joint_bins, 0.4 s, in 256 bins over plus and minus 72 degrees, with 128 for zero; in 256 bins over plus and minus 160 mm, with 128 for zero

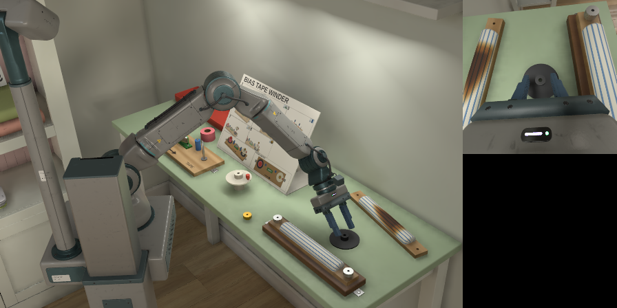R joints 74 52 -14 89 -50 32 -74, 18 -648 40, -51 -36 -78, -58 82 0, 44. Torso joints 580. Base. Camera -1304 -386 1141, 85 4 -53, 0 -100 -6

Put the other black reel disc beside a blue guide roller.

128 132 127 127 127 126 130 84 128 128 128 128
